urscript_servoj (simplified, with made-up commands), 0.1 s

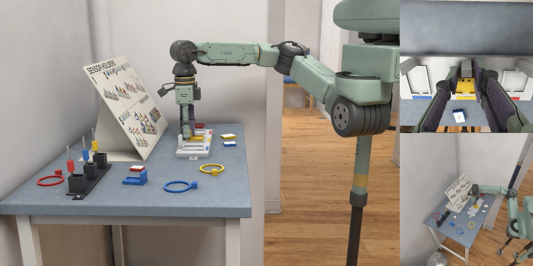R joints 91 109 -83 97 -70 95 27, 614 -317 44, -1 1 -100, -31 -95 0, 23. Torso joints 574. Base. Camera 869 892 369, -23 -94 -26, -97 24 -2
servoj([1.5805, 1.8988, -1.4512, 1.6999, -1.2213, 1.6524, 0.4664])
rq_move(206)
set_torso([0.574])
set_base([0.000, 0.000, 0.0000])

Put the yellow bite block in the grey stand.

servoj([1.5789, 1.8982, -1.4526, 1.6981, -1.2235, 1.6507, 0.4665])
rq_move(174)
set_base([0.000, 0.000, -0.0001])
